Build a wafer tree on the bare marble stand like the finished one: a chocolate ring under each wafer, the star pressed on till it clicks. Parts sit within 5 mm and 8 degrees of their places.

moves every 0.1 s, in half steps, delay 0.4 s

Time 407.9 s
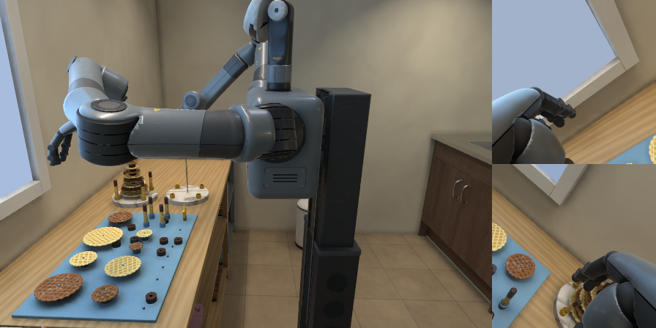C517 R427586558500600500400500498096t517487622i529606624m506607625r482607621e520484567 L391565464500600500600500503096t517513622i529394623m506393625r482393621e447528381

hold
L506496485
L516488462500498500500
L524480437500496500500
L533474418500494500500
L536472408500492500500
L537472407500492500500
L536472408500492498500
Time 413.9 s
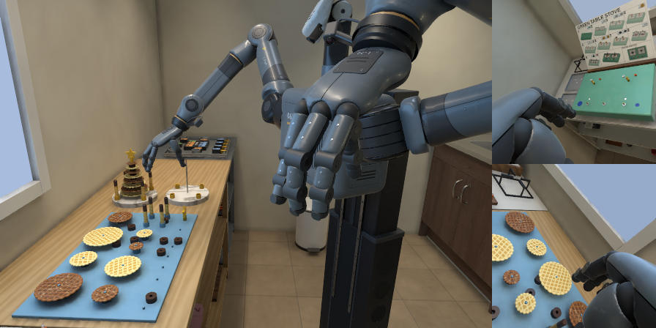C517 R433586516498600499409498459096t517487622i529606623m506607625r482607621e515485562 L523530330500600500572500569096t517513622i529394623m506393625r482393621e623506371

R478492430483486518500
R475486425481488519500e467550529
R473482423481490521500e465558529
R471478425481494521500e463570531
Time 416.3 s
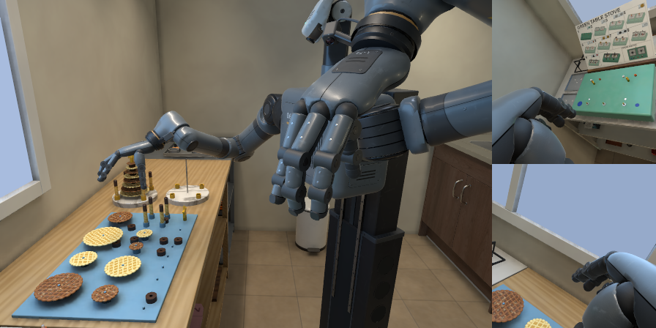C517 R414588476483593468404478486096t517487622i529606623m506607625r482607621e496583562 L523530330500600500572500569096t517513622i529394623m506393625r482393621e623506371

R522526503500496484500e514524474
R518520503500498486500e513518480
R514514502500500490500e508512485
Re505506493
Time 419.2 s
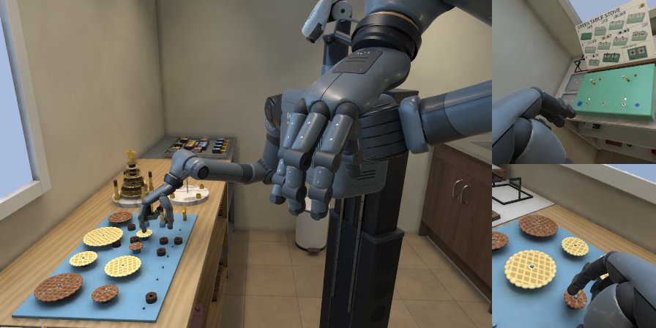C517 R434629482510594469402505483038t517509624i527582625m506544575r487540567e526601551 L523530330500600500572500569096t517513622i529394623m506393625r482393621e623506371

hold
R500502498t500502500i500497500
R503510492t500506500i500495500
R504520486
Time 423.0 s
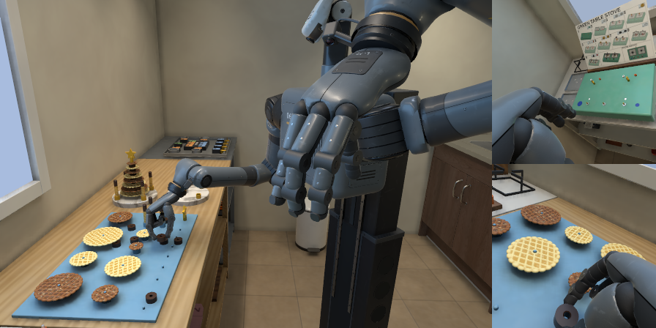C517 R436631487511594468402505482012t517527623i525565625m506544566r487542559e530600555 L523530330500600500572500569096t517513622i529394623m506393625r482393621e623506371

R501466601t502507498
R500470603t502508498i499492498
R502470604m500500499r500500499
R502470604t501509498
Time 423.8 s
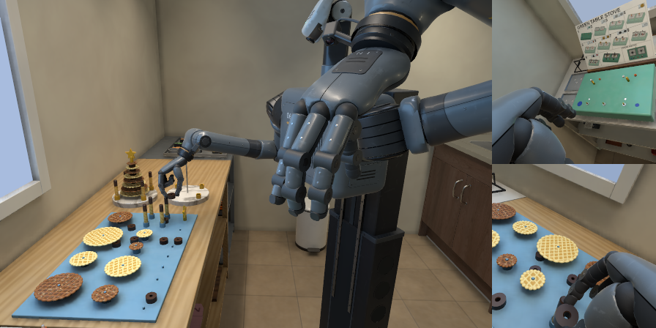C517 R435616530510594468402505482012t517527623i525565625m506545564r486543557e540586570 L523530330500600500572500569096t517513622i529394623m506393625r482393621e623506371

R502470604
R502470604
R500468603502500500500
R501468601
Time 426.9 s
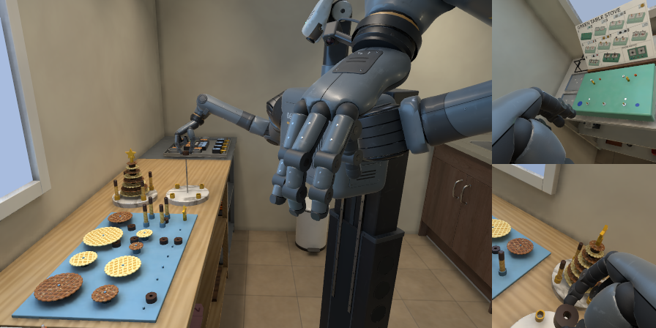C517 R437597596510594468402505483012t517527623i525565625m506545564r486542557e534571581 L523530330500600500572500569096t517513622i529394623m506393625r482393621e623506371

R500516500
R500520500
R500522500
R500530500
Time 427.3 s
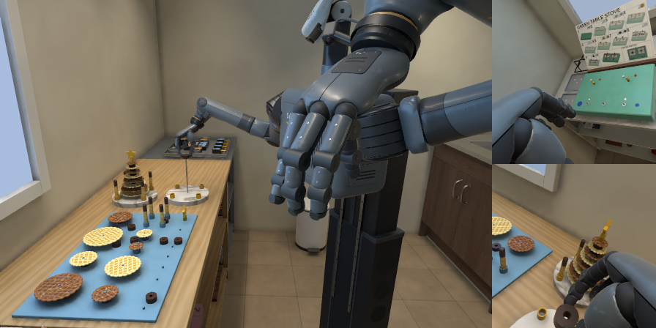C517 R437600596510594468402505483012t517527623i525565625m506545564r486542557e534572580 L523530330500600500572500569096t517513622i529394623m506393625r482393621e623506371

R500542500
R500554500
R500562500
R498566500e499514492
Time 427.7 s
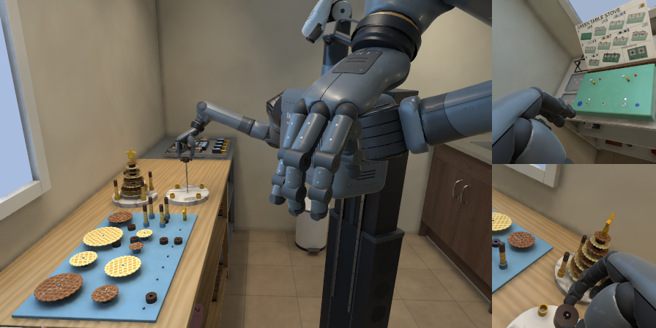C517 R437606596510594468402505483012t517527623i525565625m506545564r486542557e534574579 L523530330500600500572500569096t517513622i529394623m506393625r482393621e623506371

R498568502t503510498
R500566500
R500566500
R500562500
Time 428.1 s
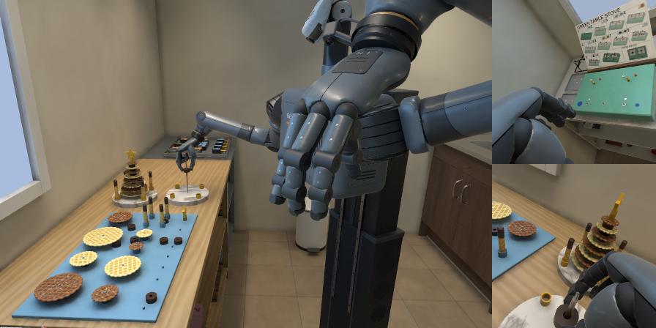C517 R437619596510594468402505483012t517527623i525565625m506545564r486542557e534578577 L523530330500600500572500569096t517513622i529394623m506393625r482393621e623506371

R500556500
R500542500
R500524500
R500510500
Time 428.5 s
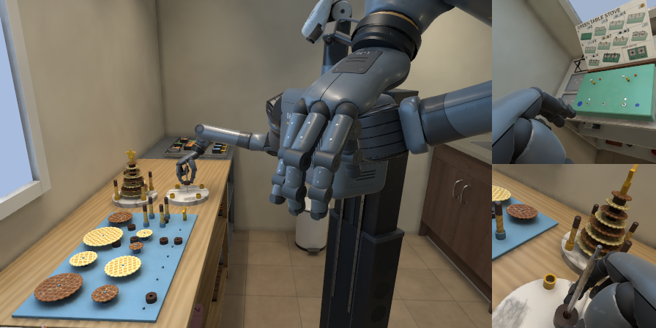C517 R437634596510594467402505483012t517527623i525565625m506545564r486542557e532582574 L523530330500600500572500569096t517513622i529394623m506393625r482393621e623506371

hold
hold
hold
hold
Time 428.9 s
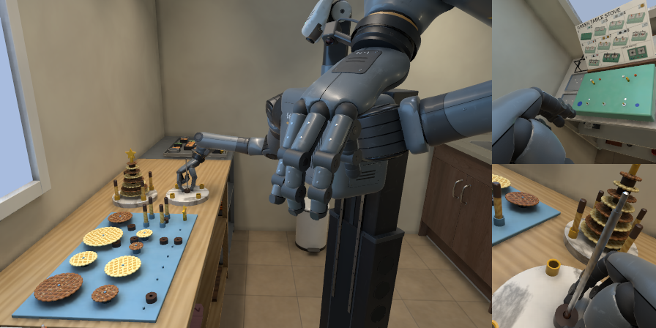C517 R437640596510594468402505483012t517527623i525565625m506545564r486542557e531583573 L523530330500600500572500569096t517513622i529394623m506393625r482393621e623506371

hold
R500498500
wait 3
R500500500500502500500t501505499i499495499
R500500500500504500500t500501500i500499500
Rt500499500i500501500
Rt500498500i500502500
R500500500t500498500i500502500
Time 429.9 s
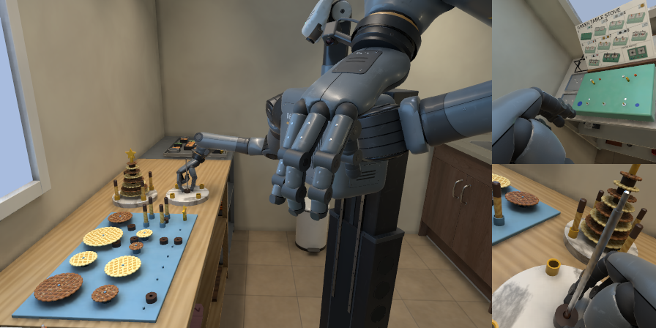C517 R437640596510594468402505483012t517527623i525565625m506545564r486542557e531583573 L523530330500600500572500569096t517513622i529394623m506393625r482393621e623506371

Rt500497500i500503500
Rt500493500i501507500m500499504r500499504
R500486502t500494500i501507500m500500506r500499505
R499462504500498500500m500500506r500499505
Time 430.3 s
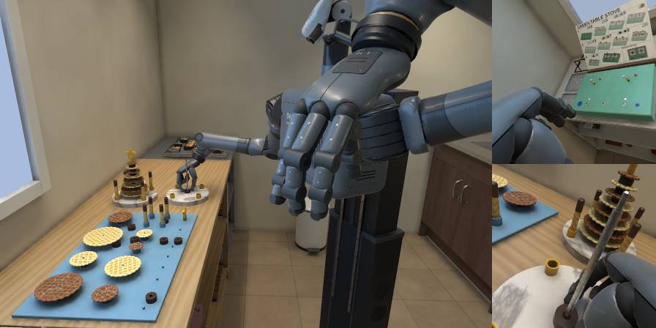C517 R437640596510594468401505485015t517524624i525567625m506545564r486542557e531584573 L523530330500600500572500569096t517513622i529394623m506393625r482393621e623506371

R501434506500496500500m500500506r500499505
R500410510m500499505r500499505
R498410510m500499504
R499430506498498502500
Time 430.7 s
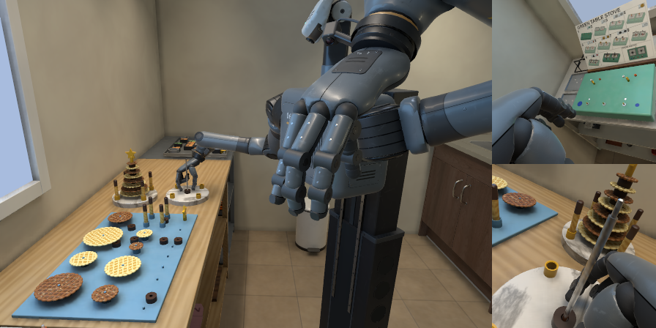C517 R437636596510594468401505484025t517518624i526574625m506545569r487541561e532582574 L523530330500600500572500569096t517513622i529394623m506393625r482393621e623506371

R499460504
R500484502
hold
hold
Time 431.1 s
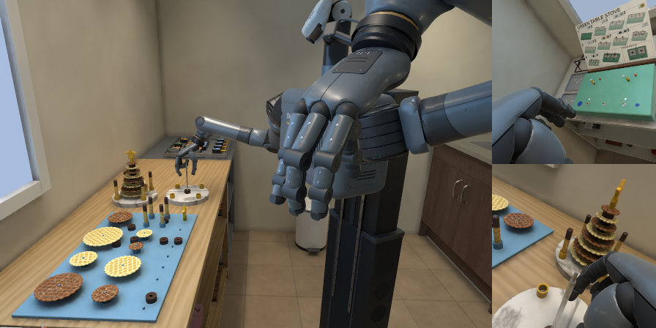C517 R437618598510594467402504483025t517518624i526575625m506543574r487540566e533577577 L523530330500600500572500569096t517513622i529394623m506393625r482393621e623506371

hold
R500500500t500498500i500504500m500501501
Rt499486501i502518499m500505513r500500506
Rt499466497i504536493m500528535r500510529
Rt500455488i505544485m500565537r497547547
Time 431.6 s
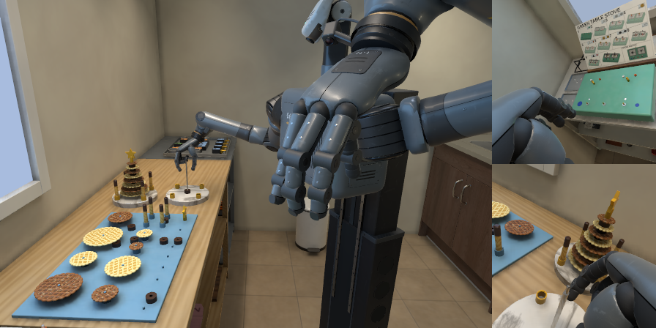C517 R437616598510594467402504482025t517518624i526575625m506543574r487540566e532577578 L523530330500600500572500569096t517513622i529394623m506393625r482393621e623506371

Rt501460482i504537482m500579519r494575536
Rt501476485i502522487m500558501r493575511
Rt500489491m500527493
Rm500511495
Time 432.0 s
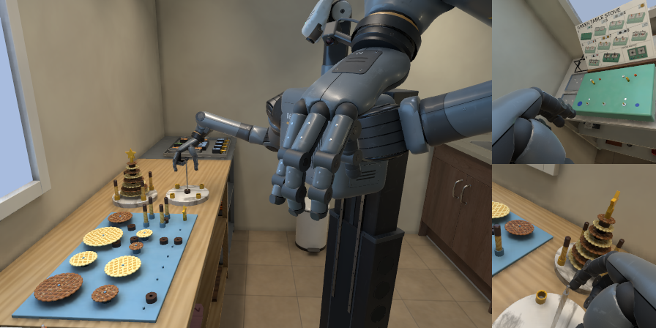C517 R437616598510594467402504482084t516487622i529608619m506568609r487550596e532577578 L523530330500600500572500569096t517513622i529394623m506393625r482393621e623506371

Rr499511494
Rt501504505m500494507
Rt501504505m500495507
Rt501504505m500494507
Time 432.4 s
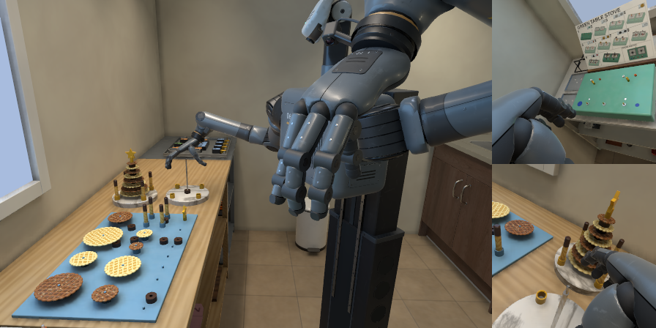C517 R437616598510594467402504482096t517464607i532630607m506627609r480624608e532577578 L523530330500600500572500569096t517513622i529394623m506393625r482393621e623506371

Rt500503502m500495506
Rt500501501m500497505
Rm500500503
Rm500504501
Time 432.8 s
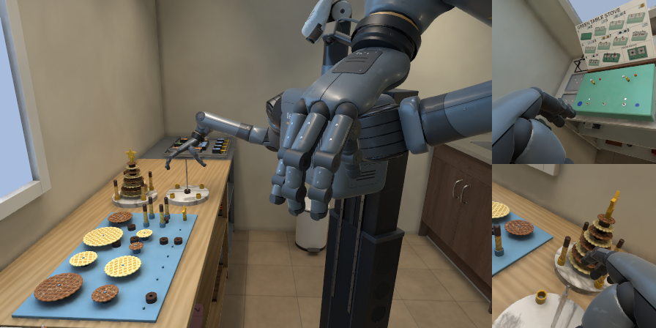C517 R437616598510594467402504482096t518468612i532630607m506624615r479631604e532577578 L523530330500600500572500569096t517513622i529394623m506393625r482393621e623506371

Rm500506499
Rm500506499
Rm500506498
hold
hold
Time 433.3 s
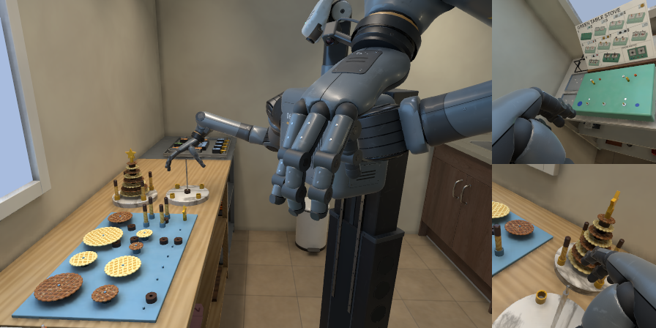C517 R437616598510594467402504482096t518471614i532630607m506625620r479631604e532577578 L523530330500600500572500569096t517513622i529394623m506393625r482393621e623506371

R489490478
R475482452
R463484427
R455490412500498502500
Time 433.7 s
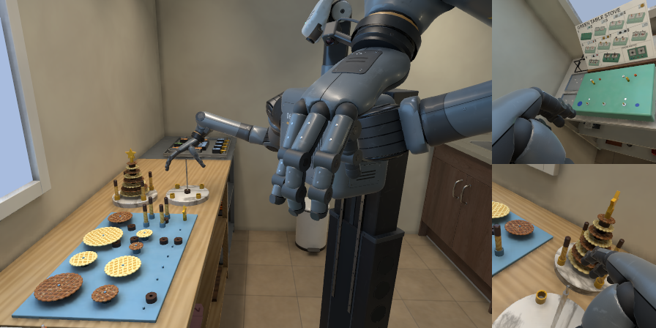C517 R437616598510594467402504482096t518471614i532630607m506631618r479631604e532577578 L523530330500600500572500569096t517513622i529394623m506393625r482393621e623506371

R452494406499498504500e489510494
R452498404497498504500
R452502404497498504500
R452502406497496506500
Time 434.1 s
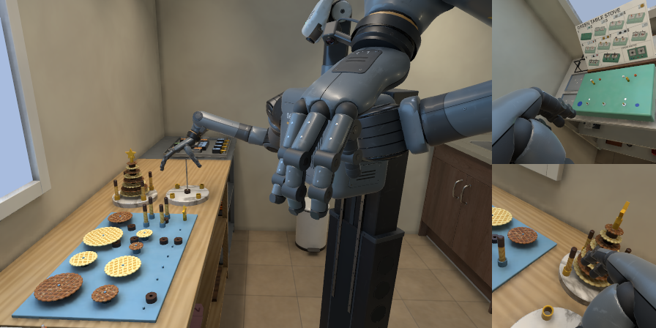C517 R431613586510594467402504482096t518471614i532630607m506632618r479631604e531579577 L523530330500600500572500569096t517513622i529394623m506393625r482393621e623506371

R452502406497496506500
R452504406497498506500
R452504406499498506500
R454504406499496506500
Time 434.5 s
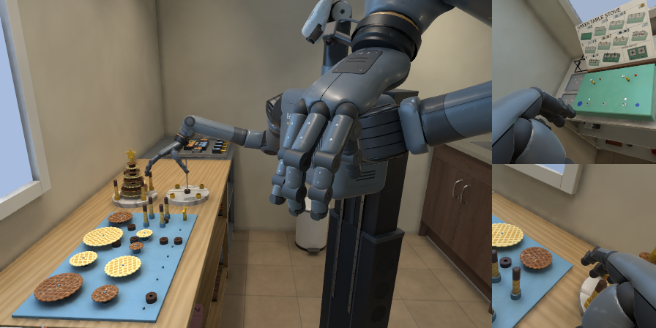C517 R420613565508594466402501480096t518471614i532630607m506632618r479631604e526581574 L523530330500600500572500569096t517513622i529394623m506393625r482393621e623507371

R454502404497496506500
R452502404497498506500
R452504406497498508500
R454506406497496506500
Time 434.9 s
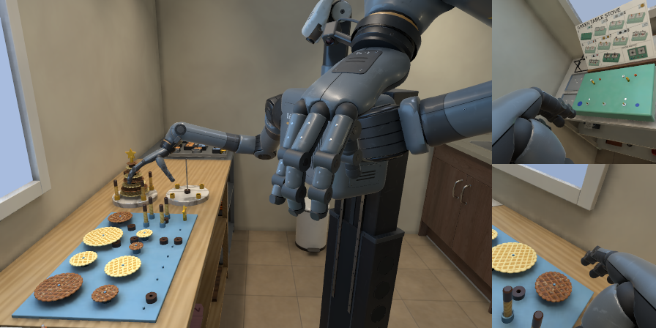C517 R411614546505594465402498478096t518471614i532630607m506632618r479631604e520584572 L523530330500600500572500569096t517513622i529394623m506393625r482393621e623507371

R454510406497498506500
R453518410497498506500
R457536414499498506500
R460552421499498506500
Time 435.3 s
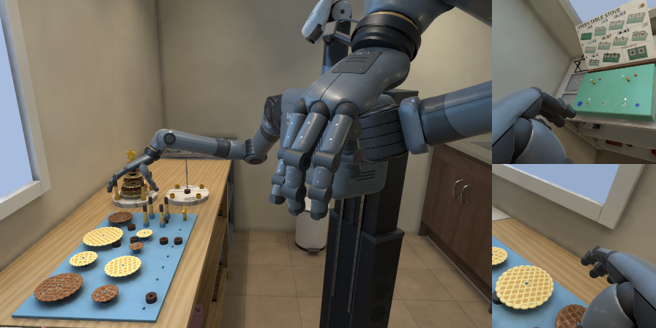C517 R401615525502593464403493476096t518471614i532630607m506632618r479631604e510587565 L523530330500600500572500569096t517513622i529394623m506393625r482393621e623507371

R469570439
R478582458
R489572478
R497552493500500502500
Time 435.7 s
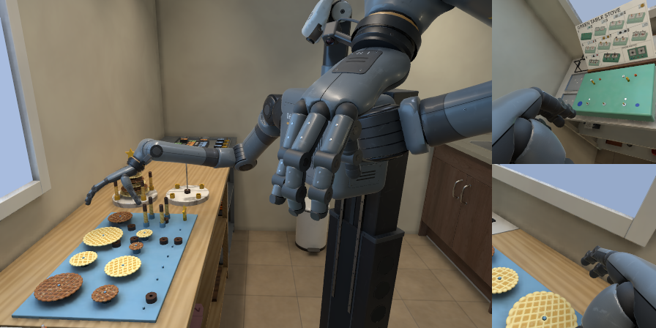C517 R390621502500593462404489474096t518471614i532630607m506632618r479631604e497592552 L523530330500600500572500569096t517513622i529394623m506393625r482393621e623507371

R500526500
hold
hold
R500500502
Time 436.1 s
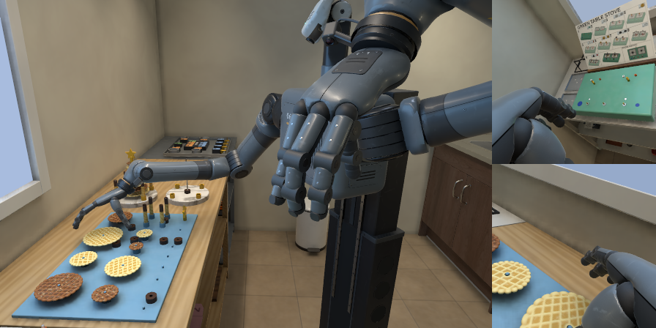C517 R386636493499592462404488473096t518471614i532630607m506632618r479631604e495595545 L523530330500600500572500569096t517513622i529394623m506393625r482393621e623507371

R500502502
R502508502
R504516503
R502516500
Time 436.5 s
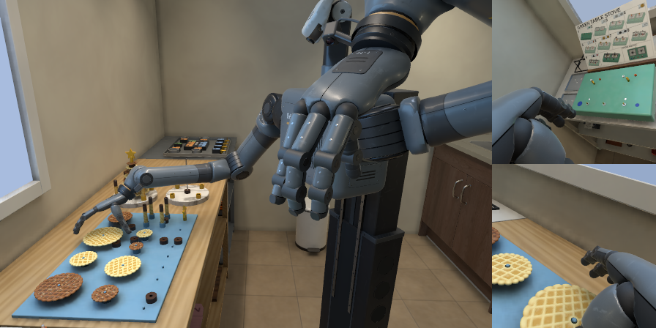C517 R386639493498592462405487473096t518471614i532630607m506632618r479631604e495595545 L523530330500600500572500569096t517513622i529394623m506393625r482393621e623507371

R500512500498500500500
R500506500
hold
hold
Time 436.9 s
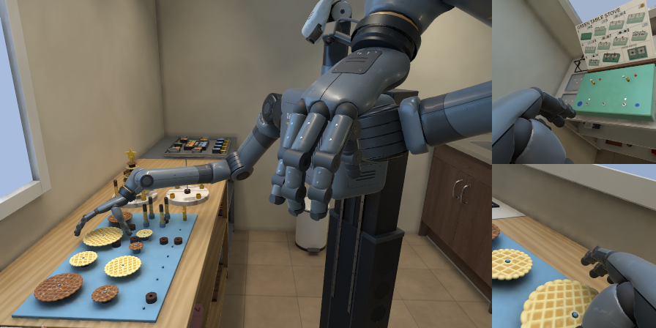C517 R386641494499592462404487473096t518471614i532630607m506632618r479631604e496596545 L523530330500600500572500569096t517513622i529394623m506393625r482393621e623507371

Rt501505503m500486506
Rt501511506
Rm500487505
Rm500491502
Rt501506502m500491502
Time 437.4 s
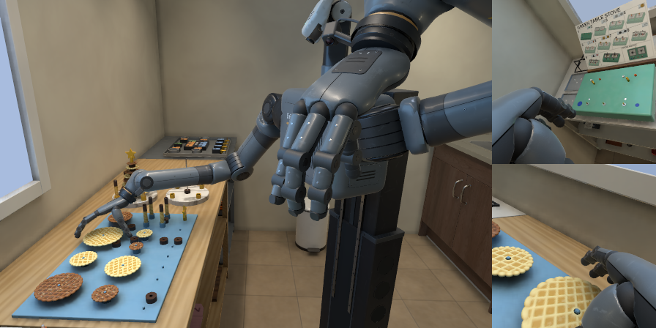C517 R386642494499592461404487473096t518471614i532630607m506632618r479631604e496596544 L523530330500600500572500569096t517513622i529394623m506393625r482393621e623507371

Rt501508503m500488503
Rt501511505m500486504
Rt501514506
hold
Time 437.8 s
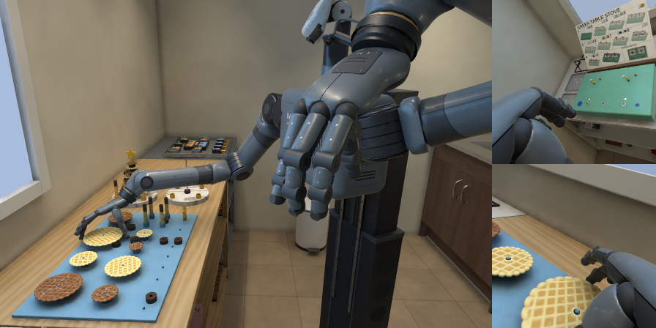C517 R386642494499592461404487473096t519479619i532630607m506618623r479631604e496596544 L523530330500600500572500569096t517513622i529394623m506393625r482393621e623507371

Rt499510504m500487503
hold
hold
R500498500
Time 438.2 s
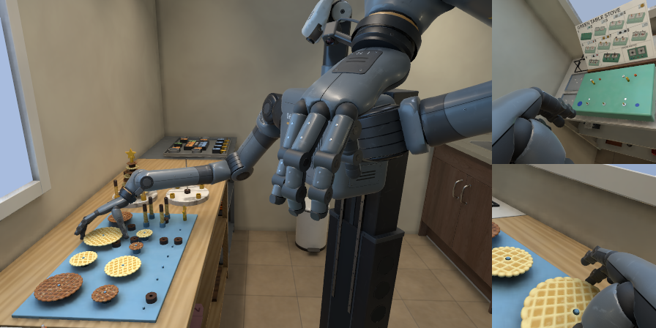C517 R386642494499592461404487473096t520482620i532630607m506616624r479631604e495596544 L523530330500600500572500569096t517513622i529394623m506393625r482393621e623507371

R500494500
R500486500
R500476500
R503454505
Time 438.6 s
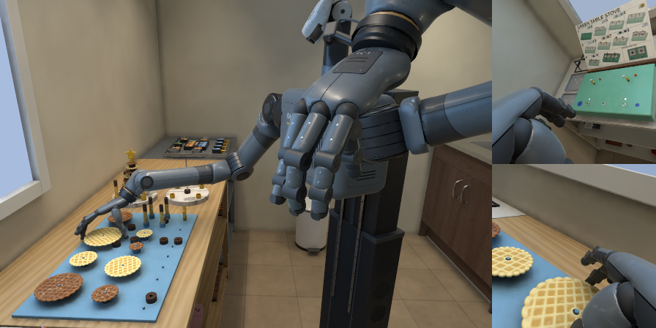C517 R387642494499592461404487473096t520483620i532630607m506615624r479631604e496596545 L523530330500600500572500569096t517513622i529394623m506393625r482393621e623507371

R506432513
R514418530
R523416548
R531426563500502500500
